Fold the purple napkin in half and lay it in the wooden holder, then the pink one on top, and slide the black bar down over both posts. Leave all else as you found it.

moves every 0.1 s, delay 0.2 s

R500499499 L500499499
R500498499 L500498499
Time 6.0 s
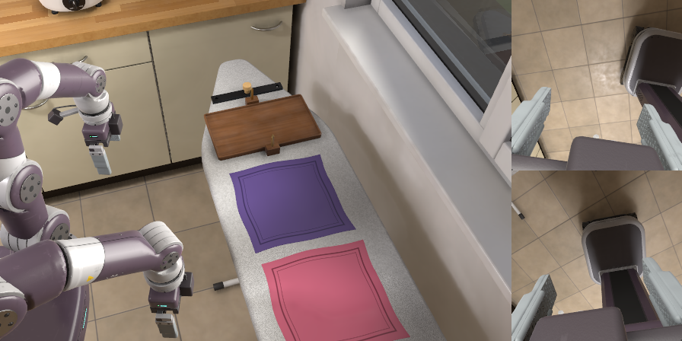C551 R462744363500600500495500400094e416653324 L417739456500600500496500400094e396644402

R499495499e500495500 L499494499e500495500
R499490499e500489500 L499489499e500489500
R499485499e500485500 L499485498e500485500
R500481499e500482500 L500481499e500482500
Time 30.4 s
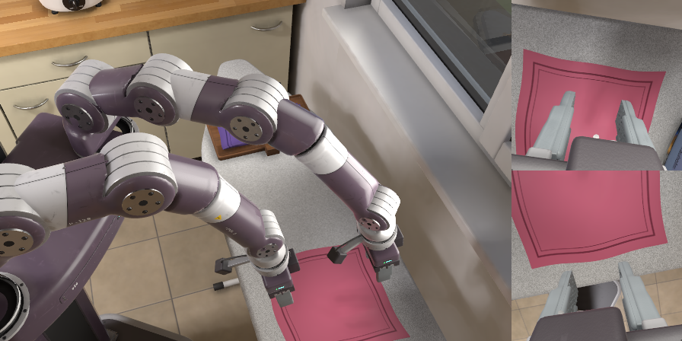C551 R515744372519598506525501403046e463632358 L565743384519598506525501403046e501645401

hold
hold
hold
hold
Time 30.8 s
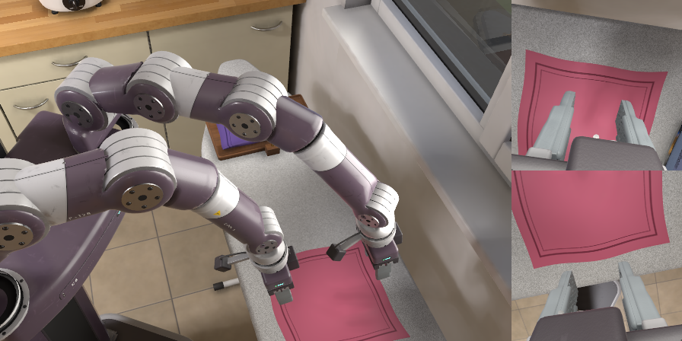C551 R515744373519598505525500403046e463632358 L565743386519598505525500403046e501646401

hold
R498513501 L497513502
R498528502500499500500 L496528502500499500500
R501536502 L499536502
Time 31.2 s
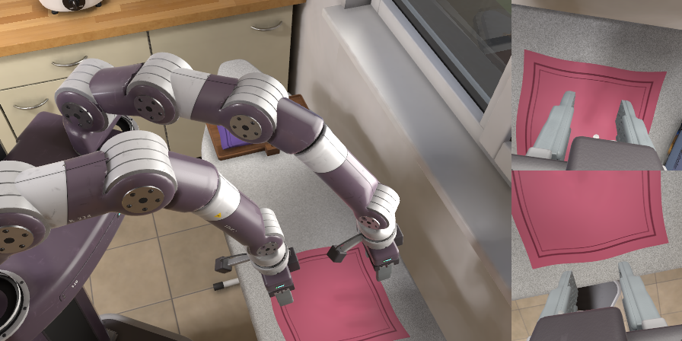C551 R515744373519598505525500403046e463634358 L565743385520598505525500403046e501647401

R504539502500499499500 L502538503499499500500
R504537501 L502537503
R501533501 L502533502500500499500
R500524501 L501523501
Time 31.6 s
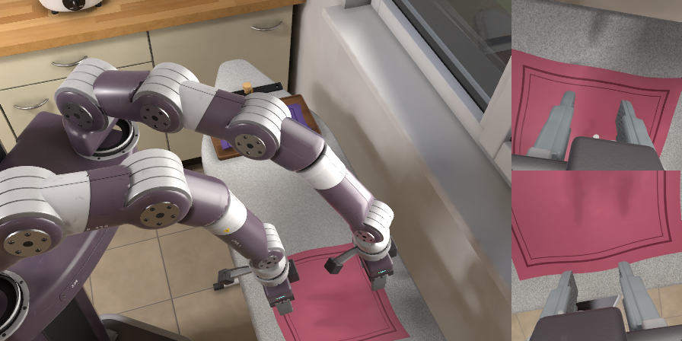C551 R516761374519598505526500404046e468648360 L565760387518598505526500403046e503662402

R500516500 L499515500
R499509500 L499509500
R499505500 L499505500
L498503500
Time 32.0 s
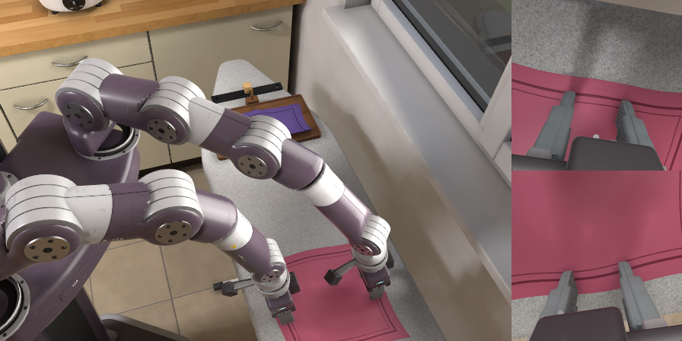C551 R517771374519598505526500404046e469656360 L566770387519598505526500403046e503671402

hold
hold
R499503499500500500492 L499503500500500500492
hold
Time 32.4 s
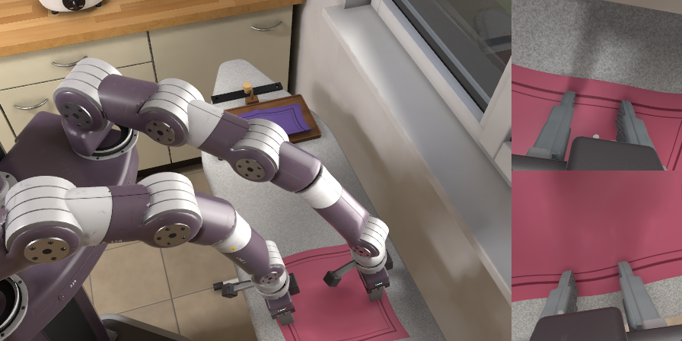C551 R517771374520598505526500404046e469656360 L566770387519598505526500403046e503672402

R499503499500500500492 L498503500500500500492
hold
R498503499500500500492 L498503500500500500492
hold
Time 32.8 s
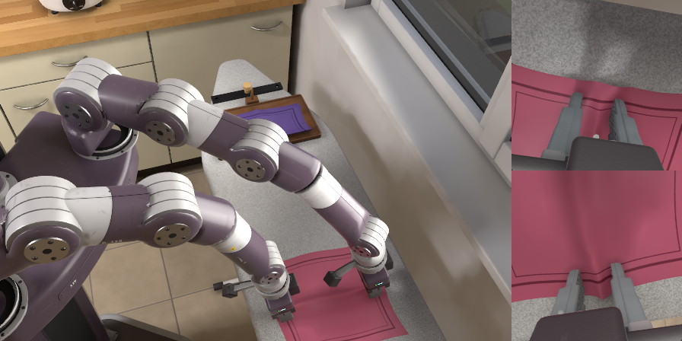C551 R517771374520598506526500404031e469656360 L566770387520598505526500403031e503672402

R498503499500500500492 L498503500500500501492
hold
R498503499500500501493 L498503500500500500493
hold
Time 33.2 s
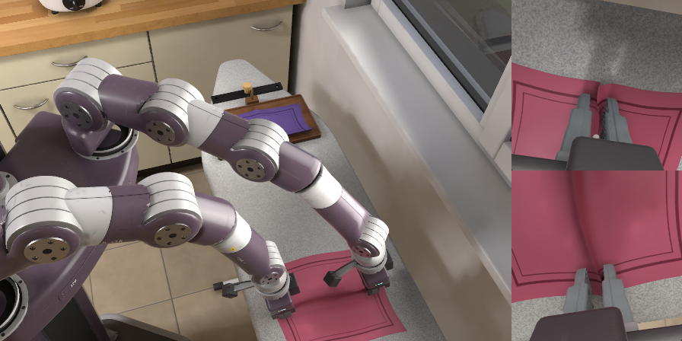C551 R517771374520598506526500403016e469656360 L566770387519598505526500403016e503672402

R498503499500500500497 L498503500500500500497
hold
R498503500499500500497 L498503501500500500497
hold
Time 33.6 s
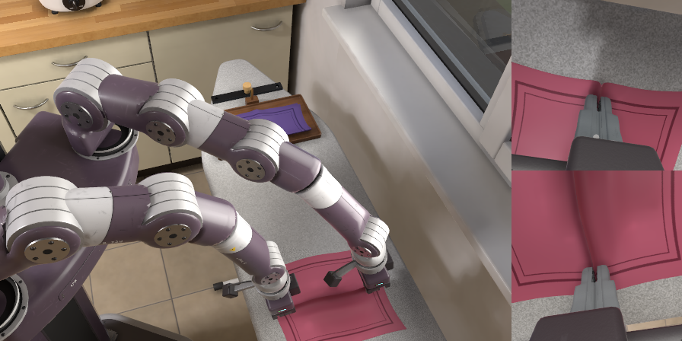C551 R517771374520598506526500403003e469656360 L567770387519598505526500403003e503672402

hold
hold
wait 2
R498492500 L498492501
R498480500 L498480501
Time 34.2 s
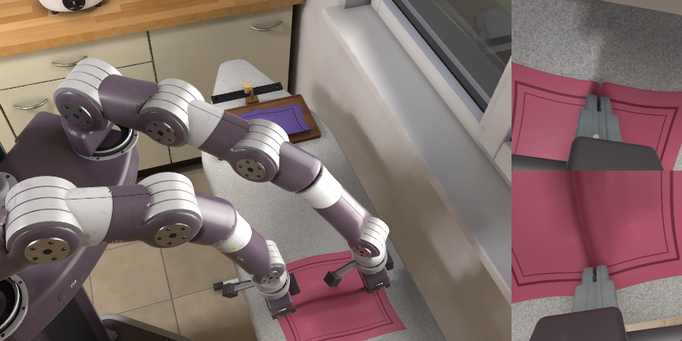C551 R517771374520598505526499403002e469656360 L567770387520598505526499403002e503672402

R498468500 L499467500
R497462500 L497460499
R497458500 L497456499
R498455499 L498454500
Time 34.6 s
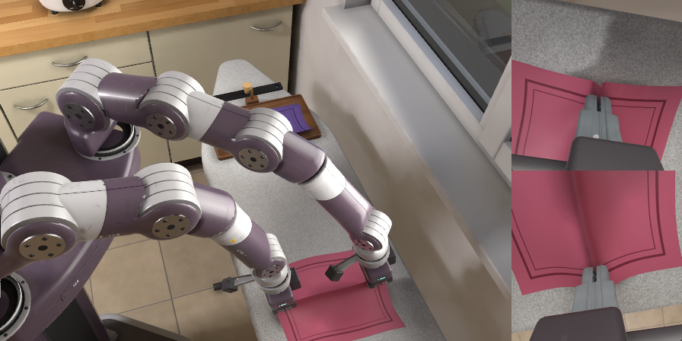C551 R517761374520598505526500403002e467645360 L567761387520598505526499403002e503659402

R498454501 L498454502501499501500
R497455503500499501500 L497454505
R495455506 L495453508500499500500
R493456508500499501500 L493454510500499500500
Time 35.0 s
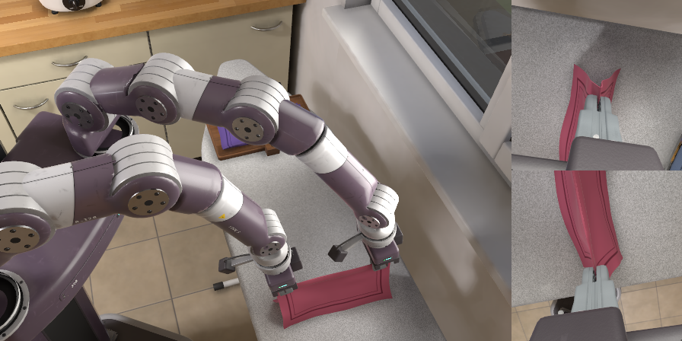C551 R516741375520598505526500404002e461629358 L566741388520598505526500404002e500642403

R493463507500499501500 L493462509500499501500
R494473505500499501500 L494472507500498501500
R497486503 L497485504
hold
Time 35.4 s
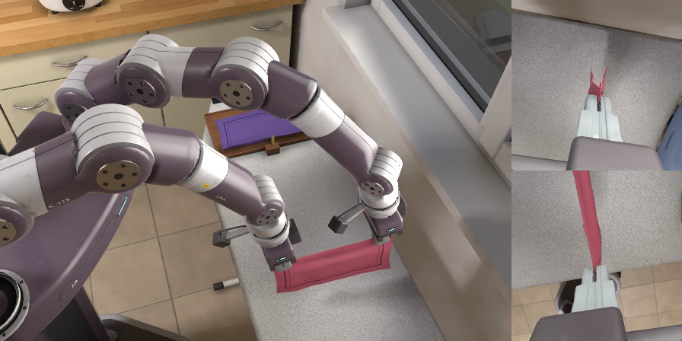C551 R514724378520598506528500404002e455619358 L563724392519598505528499404002e496629407

hold
hold
hold
hold
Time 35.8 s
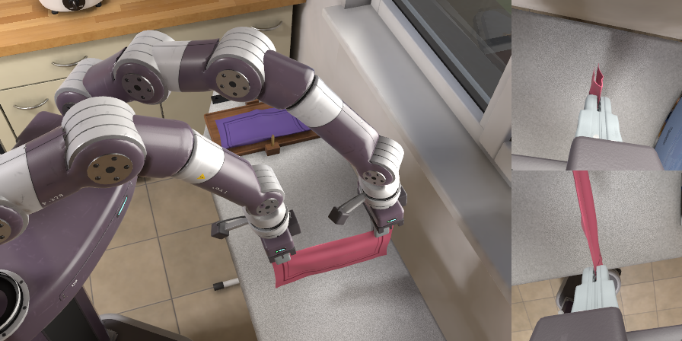C551 R514722378519598506528500404002e455618358 L563722393519598506529500404002e496629407

L498498499
R498499499 L498498499
R498499499
hold
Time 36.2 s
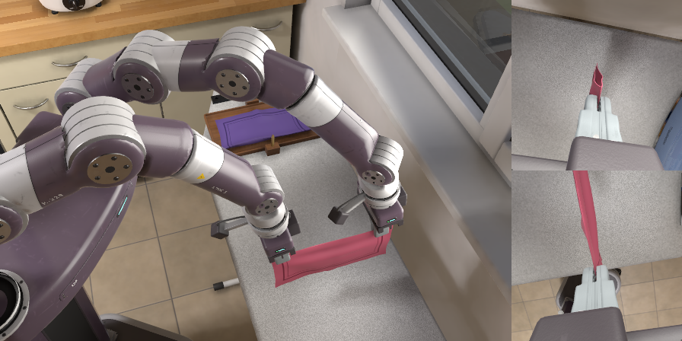C551 R514722378519598506528500404002e455618358 L563721393519598505529500404002e496628407

hold
hold
B499502500
B495507500
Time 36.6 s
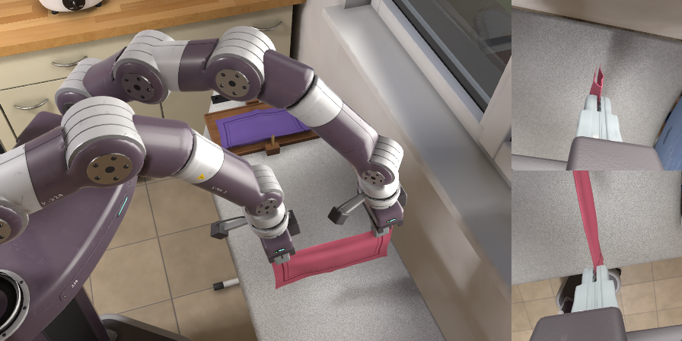C551 R514722378519598506528500404002e455618358 L563721392519598505529500404002e496628407

B490515500
B485523500
B480530500
B476535500
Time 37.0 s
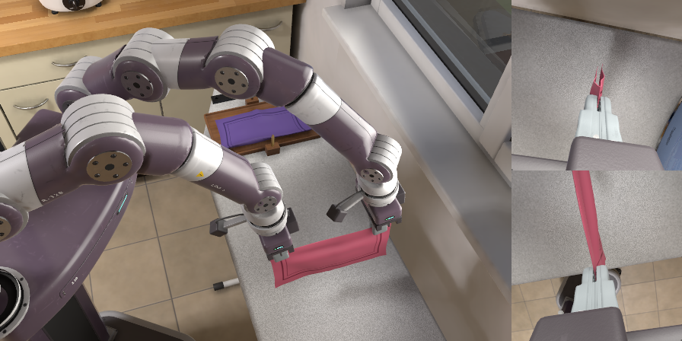C551 R513722382519598506528501404002e453618366 L562721397519598506529500404002e494628414

B472541500
B469546500
B466550500
B464553500
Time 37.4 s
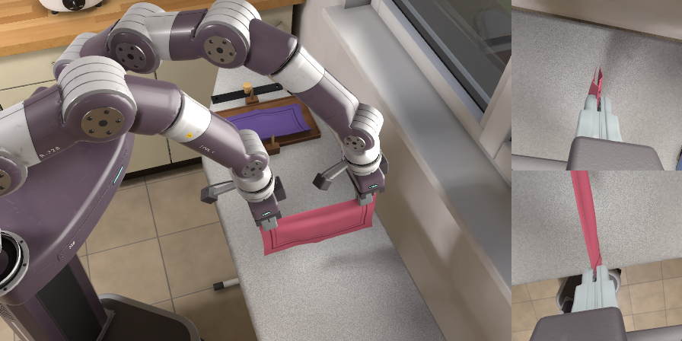C551 R507722403519598506528500404002e447618386 L556721417519598506529500404002e488628435

B463555500
B462557500
B462556500
B463555500
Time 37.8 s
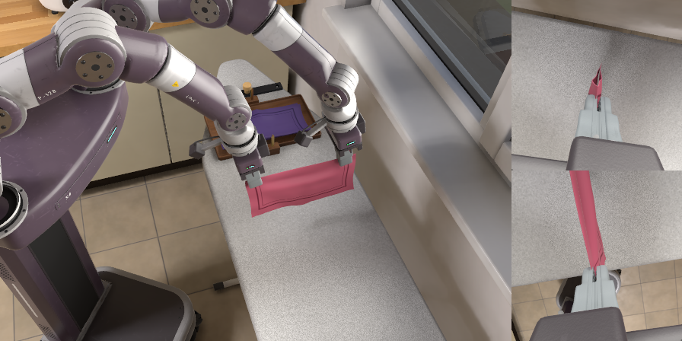C551 R500722431519598506528500404002e439618415 L549721445519598505529500404002e481628463

B465553500
B466551500
B468547500
B472542500
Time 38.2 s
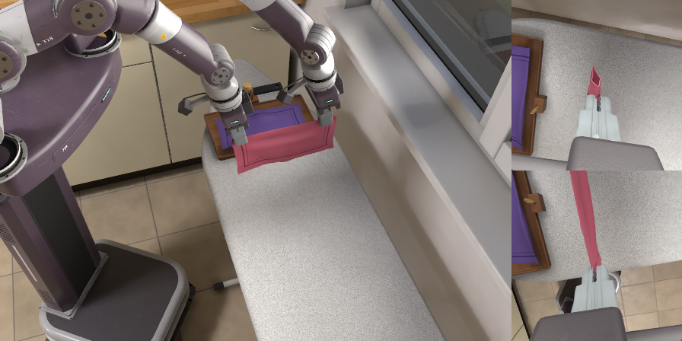C551 R492722459519598506528500404002e432618442 L541721474519598505529500404002e473628491

B476536500
B480530500
B484524500
L499499498 B489516500
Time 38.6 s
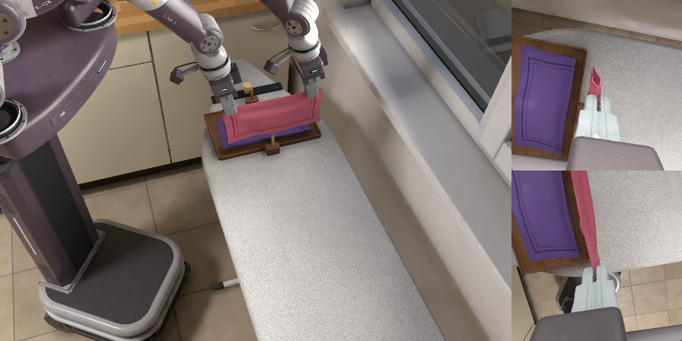C551 R487722481519598505528500404002e427618462 L536721495519598505529500404002e468629510

B494509500
hold
hold
hold
